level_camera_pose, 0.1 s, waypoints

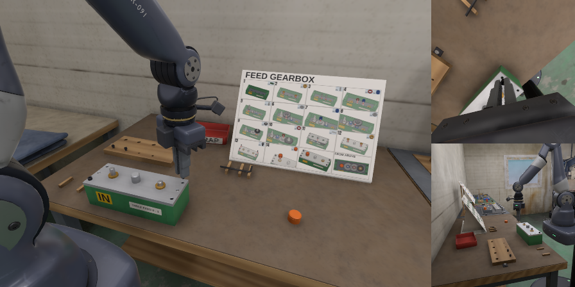R -68 291 402, 0 100 0, 67 0 -74, 8. Base. Camera 394, 1 48 88, 100 -2 0
R483573350500600500567500426008 B500500500

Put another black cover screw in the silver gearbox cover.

R482575351500600500567500425000
